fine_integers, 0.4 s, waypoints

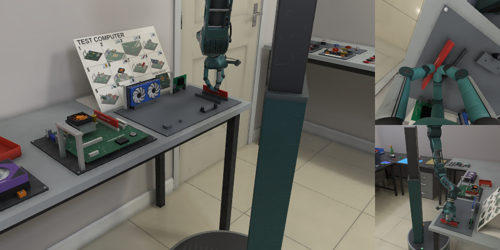R 160 -442 45, 0 0 -100, 48 88 0, 1, tips 0 -15 151, 5 3 151, -5 3 152. Base. Camera -83 1042 579, 21 -88 -43, -97 -25 2
16010,-44217,4453,7728,30431,-41,119,0,-1454,15084,534,309,15114,-517,299,15157,0,0,0

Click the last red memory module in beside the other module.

16010,-44236,5895,7729,30426,-38,2529,0,888,13724,-2286,-1346,12510,2408,-1358,12453,-3,0,-4
